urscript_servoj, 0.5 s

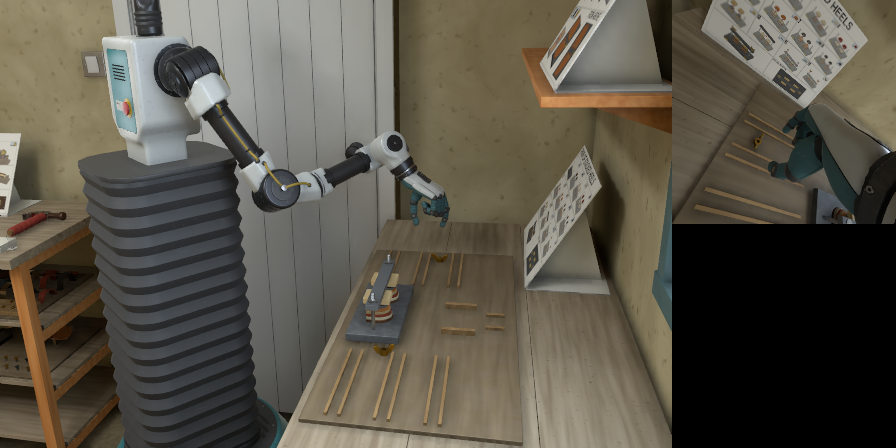R joints 18 23 85 -6 -80 51, 498 -463 925, -1 1 -100, 59 -81 -1, 34, tips 15 14 125, 15 81 125, 7 44 74, -10 41 66, -22 39 60. Torso joints 440. Base. Camera -657 -1638 1486, 56 76 -32, 80 -60 -4
servoj([0.3099, 0.4015, 1.4886, -0.1029, -1.3968, 0.8881])
rq_move(165)
set_thumb([0.015, 0.014, 0.125])
set_index([0.015, 0.081, 0.125])
set_middle([0.007, 0.044, 0.074])
set_ring([-0.010, 0.041, 0.066])
set_little([-0.022, 0.039, 0.060])
set_torso([0.440])
set_base([0.000, 0.000, 0.0000])

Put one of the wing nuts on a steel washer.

servoj([0.4408, 0.3213, 1.1241, -0.2570, -1.2179, 1.0371])
rq_move(169)
set_thumb([0.015, 0.014, 0.124])
set_index([0.015, 0.079, 0.125])
set_middle([0.007, 0.044, 0.075])
set_little([-0.021, 0.039, 0.060])
set_base([0.000, 0.000, 0.0002])
